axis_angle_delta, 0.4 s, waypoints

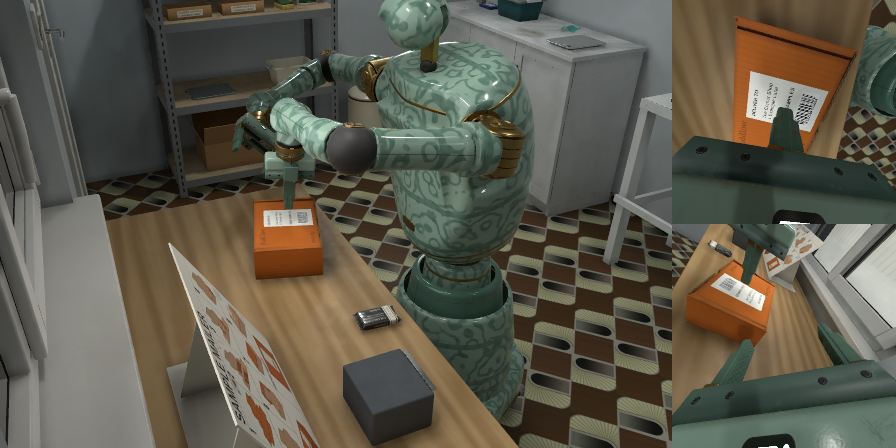R 484 -246 150, 42 86 -28, 69 -10 72, 90. L 456 -52 113, 8 -1 -100, -96 27 -8, 0. Base. Camera 858 1191 827, -33 -79 -51, -92 39 -1

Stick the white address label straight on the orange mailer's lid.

right position: 0.0 0.0 0.0; rotation: 0.75 -0.37 0.56 0.1
left position: 0.9 -0.3 -2.8; rotation: 0.13 0.98 -0.13 2.8
base: 0.0 0.0 0.0
